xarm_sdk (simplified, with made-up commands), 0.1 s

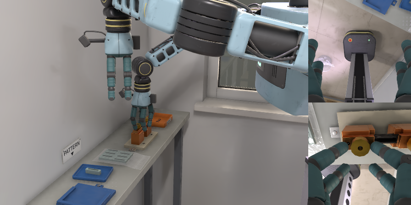R 407 -462 84, 0 0 -100, -42 -91 0, 30, tips 19 -23 131, 19 23 131, -19 22 131, -19 -23 131. L 485 1 360, 0 0 -100, 0 -100 0, 112, tips 19 66 131, 19 -66 131, -19 -66 131, -19 66 131. Base. Camera 478 938 618, -8 -95 -30, -100 8 1
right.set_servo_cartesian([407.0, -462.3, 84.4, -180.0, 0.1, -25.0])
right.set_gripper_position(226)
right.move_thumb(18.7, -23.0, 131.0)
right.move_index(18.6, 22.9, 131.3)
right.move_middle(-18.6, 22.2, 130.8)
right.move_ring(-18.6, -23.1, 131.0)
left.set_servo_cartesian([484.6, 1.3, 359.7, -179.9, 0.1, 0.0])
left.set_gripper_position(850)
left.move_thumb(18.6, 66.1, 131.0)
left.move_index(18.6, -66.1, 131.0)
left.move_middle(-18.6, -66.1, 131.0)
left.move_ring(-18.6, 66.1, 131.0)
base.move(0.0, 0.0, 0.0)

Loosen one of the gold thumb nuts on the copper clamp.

right.set_servo_cartesian([414.9, -453.8, 84.3, -180.0, 0.2, -59.5])
right.set_gripper_position(148)
right.move_thumb(18.7, -18.0, 131.0)
right.move_index(18.6, 16.9, 131.3)
right.move_middle(-18.6, 18.2, 130.9)
right.move_ring(-18.6, -18.9, 131.0)
left.set_servo_cartesian([484.6, 1.3, 359.6, -180.0, 0.1, 0.0])
base.move(-0.1, 0.2, 0.0)
